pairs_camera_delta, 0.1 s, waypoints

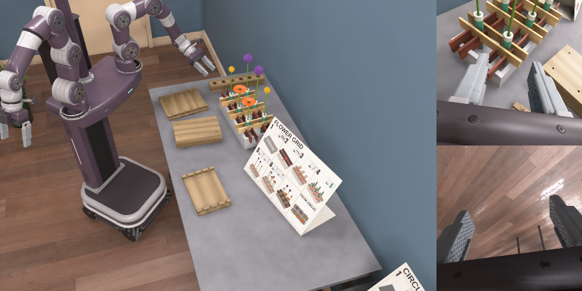R -746 -24 1471, -13 88 45, 93 27 -26, 94. L -47 -386 2060, 70 71 -1, -60 58 -55, 50. Base. Camera 1442, 0 -69 -72

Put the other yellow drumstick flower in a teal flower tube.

R: position x=+1 y=+1 z=-1 rotation rx=+0.1 ry=+0.0 rz=-0.1 | L: position x=-8 y=-8 z=-1 rotation rx=+0.3 ry=-0.1 rz=+0.6 | base forward=+0 left=+0 turn_left=+0.0
